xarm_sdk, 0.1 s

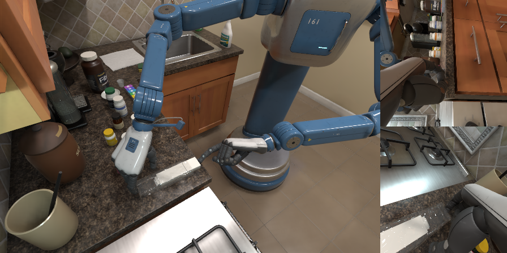R 866 -583 31, -7 1 -100, 97 -23 -7, 55, tips 21 14 177, 21 119 178, 9 62 106, -14 57 94, -30 56 85. L 770 -322 5, 69 -36 -63, 26 93 -25, 0, tips 47 -111 134, 41 -156 172, 8 -57 91, -14 -53 83, -31 -53 77. Camera 1181 -356 642, -69 -15 -70, -23 97 2
right.set_servo_cartesian([866.4, -583.2, 30.5, -175.9, 0.3, 76.8])
right.set_gripper_position(344)
right.move_thumb(21.4, 13.9, 176.8)
right.move_index(21.0, 118.9, 178.2)
right.move_middle(8.9, 61.8, 105.6)
right.move_ring(-14.0, 57.2, 93.6)
right.move_little(-30.5, 55.8, 84.5)
left.set_servo_cartesian([770.4, -322.2, 5.4, -158.2, 47.6, -179.3])
left.set_gripper_position(0)
left.move_thumb(46.6, -110.7, 134.4)
left.move_index(40.8, -156.1, 172.0)
left.move_middle(7.5, -57.1, 91.0)
left.move_ring(-13.7, -53.3, 83.0)
left.move_little(-31.4, -52.9, 77.0)

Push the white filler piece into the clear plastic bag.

right.set_servo_cartesian([866.2, -583.1, 31.1, -175.8, 0.3, 76.8])
right.set_gripper_position(346)
right.move_thumb(21.4, 13.6, 176.8)
right.move_index(21.1, 119.1, 178.2)
right.move_middle(8.8, 61.6, 105.1)
right.move_ring(-14.0, 57.0, 93.4)
right.move_little(-30.1, 56.3, 84.0)
left.set_servo_cartesian([774.7, -326.3, 6.9, -158.1, 47.6, -179.3])
left.move_thumb(46.6, -110.6, 134.4)
left.move_index(40.8, -156.0, 172.1)
left.move_middle(7.5, -56.3, 91.6)
left.move_ring(-13.8, -53.4, 82.8)
left.move_little(-31.2, -52.9, 77.7)
